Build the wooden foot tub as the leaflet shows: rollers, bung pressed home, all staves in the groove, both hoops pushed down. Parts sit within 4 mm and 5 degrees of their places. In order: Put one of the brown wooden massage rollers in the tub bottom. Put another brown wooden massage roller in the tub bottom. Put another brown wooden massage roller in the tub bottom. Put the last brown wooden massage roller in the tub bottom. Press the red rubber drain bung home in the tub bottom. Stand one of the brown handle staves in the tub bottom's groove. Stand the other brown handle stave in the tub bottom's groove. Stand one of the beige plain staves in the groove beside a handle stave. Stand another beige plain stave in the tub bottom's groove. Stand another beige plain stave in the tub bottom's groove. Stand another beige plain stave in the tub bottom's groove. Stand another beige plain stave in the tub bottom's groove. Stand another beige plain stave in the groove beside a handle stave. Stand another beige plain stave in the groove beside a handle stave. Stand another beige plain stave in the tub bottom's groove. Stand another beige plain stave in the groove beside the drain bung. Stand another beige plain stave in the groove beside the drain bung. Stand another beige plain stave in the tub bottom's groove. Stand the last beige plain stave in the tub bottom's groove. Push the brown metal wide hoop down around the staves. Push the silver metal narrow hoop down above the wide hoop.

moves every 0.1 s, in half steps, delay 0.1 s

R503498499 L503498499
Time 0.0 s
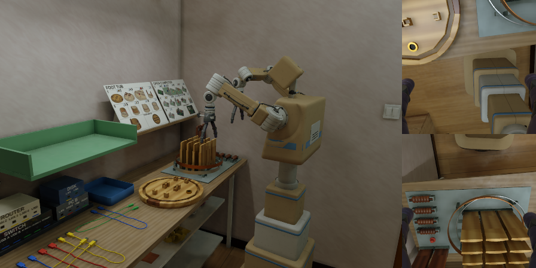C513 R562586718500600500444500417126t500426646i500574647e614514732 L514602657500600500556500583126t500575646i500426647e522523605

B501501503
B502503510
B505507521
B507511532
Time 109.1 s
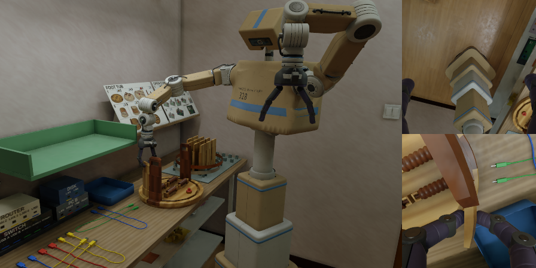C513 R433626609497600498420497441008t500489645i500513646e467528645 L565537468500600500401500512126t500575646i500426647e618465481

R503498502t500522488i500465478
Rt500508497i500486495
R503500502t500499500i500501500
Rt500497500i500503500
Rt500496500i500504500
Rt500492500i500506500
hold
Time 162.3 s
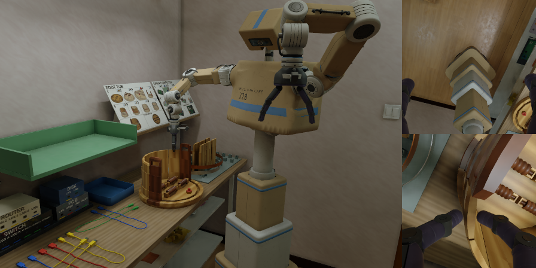C513 R464618669500600497499497400021t500481645i500519646e490518709 L565537468500600500401500512126t500575646i500426647e618465481

R502410501
R503422499
R503452499t500500501
hold
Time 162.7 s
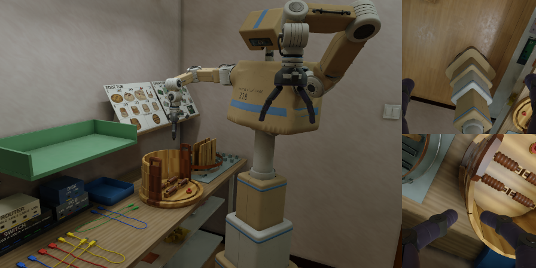C513 R464601669499600497499497400026t500479645i500521647e493515711 L565537468500600500401500512126t500575646i500426647e617465481

hold
hold
hold
B498502501
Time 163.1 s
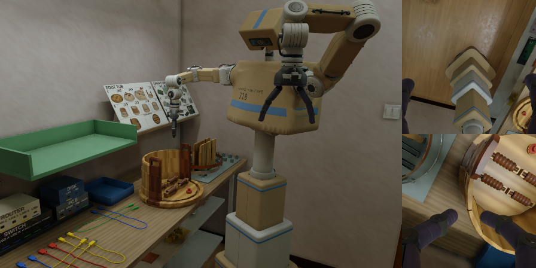C513 R464601669500600497499497400026t500479646i500521647e493515711 L565537468500600500401500512126t500575646i500426647e617465481

B491507504
B480515508
B470523512
B463528515
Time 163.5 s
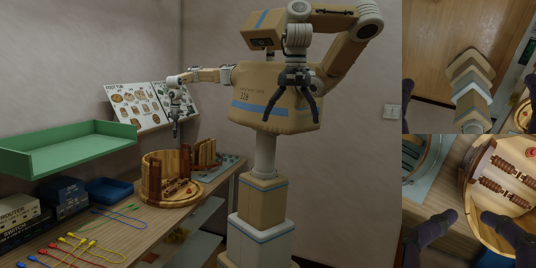C513 R469601667501600497501497400026t500479646i500521647e501515709 L572537467500600500401500511126t500575646i500426647e630466481

B460531516
B464528515
B469524513
B481515508
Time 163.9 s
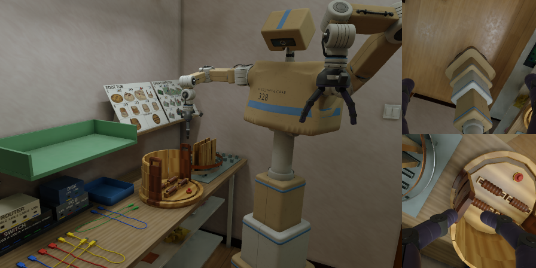C513 R487600660500600497505497400026t500479646i500521647e514515703 L601537465499600500400499506126t500575646i500426647e652465482

hold
hold
hold
hold
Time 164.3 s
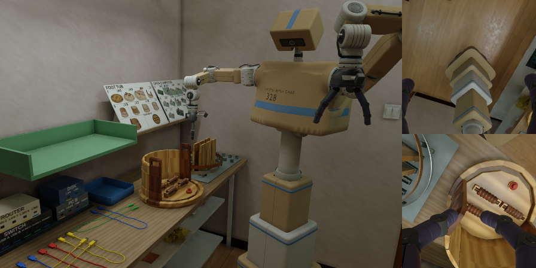C513 R490601659500600497506497400026t500479646i500521647e516515703 L605537465500600500400500505126t500575646i500426647e656465482

hold
hold
hold
hold
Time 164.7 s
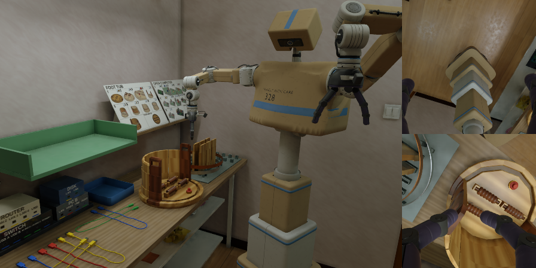C513 R490601659500600497506497400026t500479646i500521647e516515703 L605537465500600500400500505126t500575646i500426647e656465482

hold
hold
R507506512498520506500
R513514525497544512500
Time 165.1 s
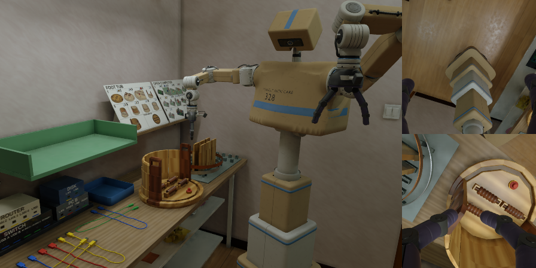C513 R489601659500600497505497400026t500479646i500521647e517515704 L604537465500600500400500505126t500575646i500426647e656465482

R518520538499564516500
R520522546502576515500
R523518553505584510500
R522512555507586504500
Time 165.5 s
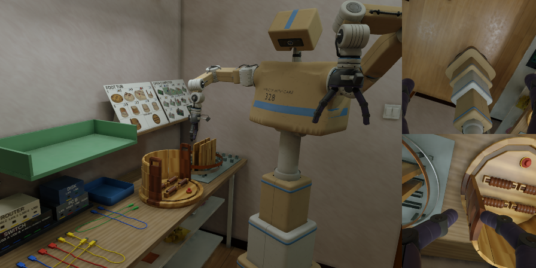C513 R492605666490599500465496406026t500479646i500521647e523514708 L605536465500600500400500505126t500575646i500426647e656465482

R523506557508586495500
R524504563506588490500
R526504564501586487500e516500512
R528504568498586489500e532496521
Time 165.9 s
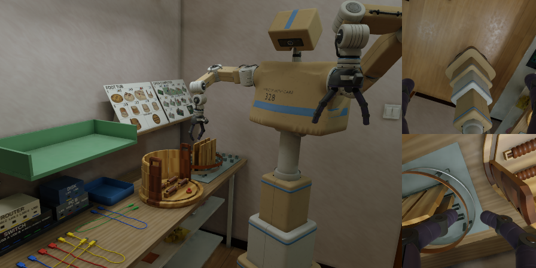C513 R497608680497599511413502452026t500479646i500521647e527513711 L604537465500600500400500505126t500575646i500426647e656465482

R528506570493584496500e548494526
R531510574492584502500
R532514573491584506500
R529518566492576509500
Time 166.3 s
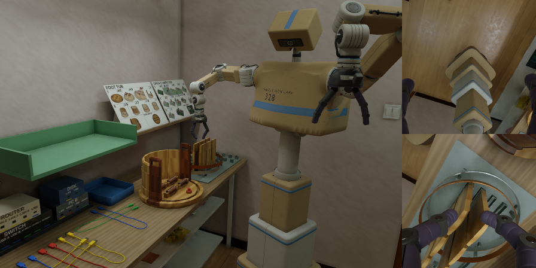C513 R502610693505600505400504504026t500479646i500521647e536511716 L604537465500600500400500505126t500575646i500426647e656465482

R524530551495560508500
R517542537497542508500e525514509
R508528517500520504500
R504508505
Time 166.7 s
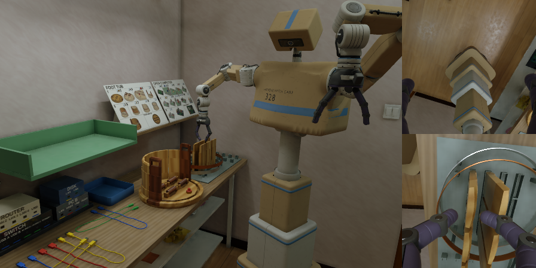C513 R507617705500600500413500548026t500479646i500521647e545512719 L604536465500600500400500505126t500575646i500426647e656465482

hold
hold
hold
hold
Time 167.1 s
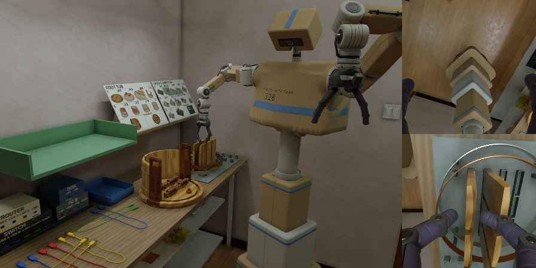C513 R507618705500600500413500549026t500479646i500521647e545512719 L604537465500600500400500505126t500575646i500426647e656465482

R503506502
R503516502
R502528501
R502534501
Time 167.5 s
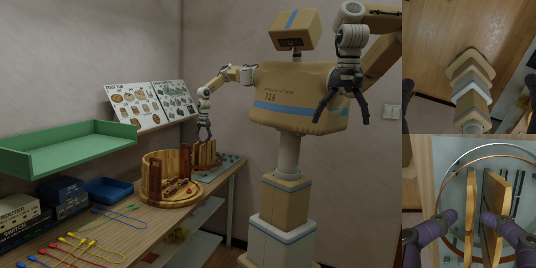C513 R507621705500600500413500549026t500479646i500521647e543513718 L604537465500600500400500505126t500575646i500426647e656465482

R503530499
R503522499
R503510499
R503502499
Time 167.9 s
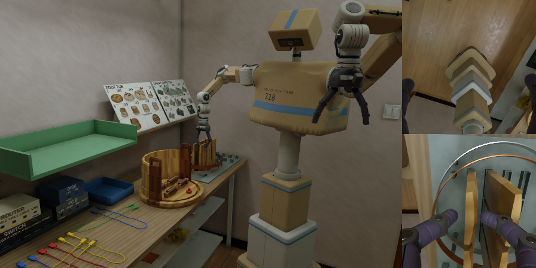C513 R507627705500600500413500549026t500479646i500521647e540515717 L604537465500600500400500505126t500575646i500426647e656465482

hold
hold
Rt500506500i500495500
hold
Rt500506500i500495500
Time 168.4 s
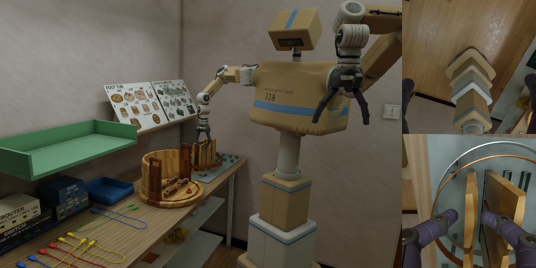C513 R507627705500600500413500549020t500482646i500519647e540515717 L604537465500600500400500505126t500575646i500426647e656465482

Rt500506500i500495500
Rt500506500i500495500
Rt500504500i500498500
Rt500512494i500482492
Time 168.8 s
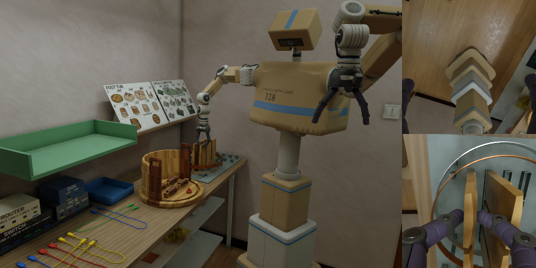C513 R507627705500600500413500549011t500488647i500515647e540515717 L604537465500600500400500505126t500575646i500426647e656465482

Rt500523486i500465479
R503492499t500531479i500455467
R501460498i500456468
R494426498
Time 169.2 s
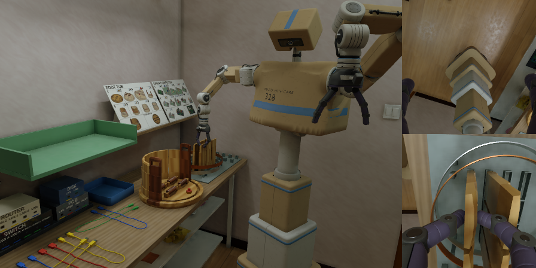C513 R507627705500600500413500549007t500490645i500514646e540514717 L604537465500600500400500505126t500575646i500426647e656465482

R480404494t500529481
R465400485500494500500e506482502
R464422460500482500500e486492496
R475450432500466500500e467502488
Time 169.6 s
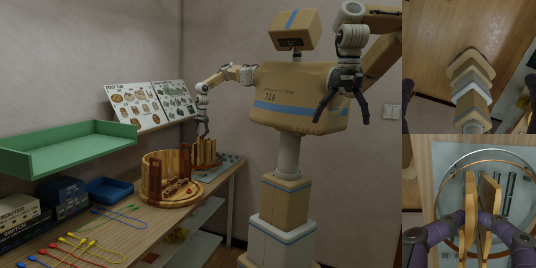C513 R501607703499600500411499546007t500491645i500514646e544509719 L605536465500600500400500505126t500575646i500426647e656465482

R489478398501450498500
R499496376500438500500
R504504367500432500500
R504506365500430500500
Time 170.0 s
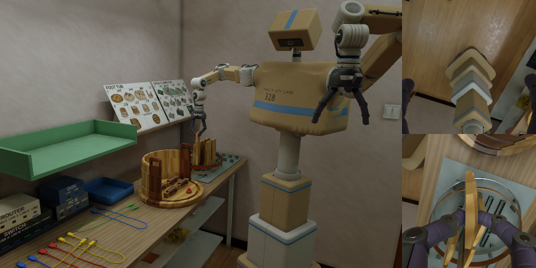C513 R499604681499600500400499510007t500491645i500514646e531512713 L604537465500600500400500505126t500575646i500426647e656465482

R495504366499430502500
R486504365499428502500
R473502371499430502500
R466500371498430499500
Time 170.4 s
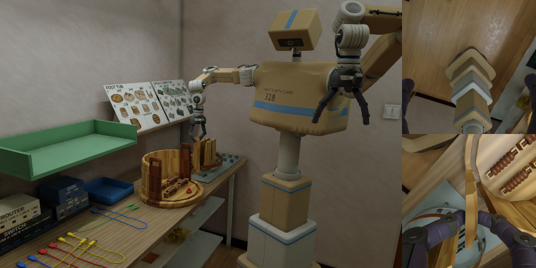C513 R497606656498600500406498465007t500491645i500514646e515516702 L604537465500600500400500505126t500575646i500426647e656465482

R457498370498428499500e421506385
R451498376497430501500e433488379
R441494381498430503500e448480381
R437494386498430503500e459488379
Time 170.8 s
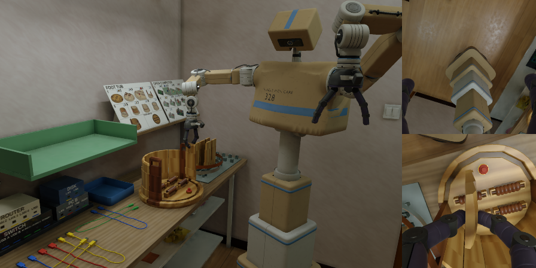C513 R486607626500600498441499420007t500491645i500514646e496517672 L604537465500600500400500505126t500575646i500426647e656465482

R435494387499430502500e471492372
R436498388499434502500e482484365
R443514407498448503500
R448534429498462503500
